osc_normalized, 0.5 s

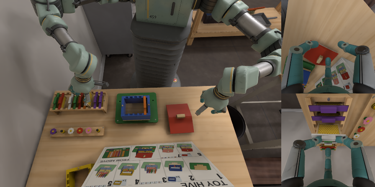R 561 -281 133, 10 -36 -93, 96 -22 19, 37, tips 0 -27 147, 25 16 147, -20 12 145. L 487 288 104, 0 0 -100, 21 98 0, 59, tips 0 38 146, 33 -19 147, -33 -19 147. Base. Camera 778 73 705, -44 -14 -89, -24 97 -3

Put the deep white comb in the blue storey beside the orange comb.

[-0.035, 0.492, 0.404, 0.000, 0.000, 0.000, 0.69, 0.000, 0.000, 0.000, 0.000, 0.000, 0.000, 0.000, 0.000, 0.000, -0.001, 0.002, 0.000, 0.000, 0.000, 0.000, 0.15, 0.000, 0.000, 0.000, 0.000, 0.000, 0.000, 0.000, 0.000, 0.000, 0.000, 0.000, 0.000]
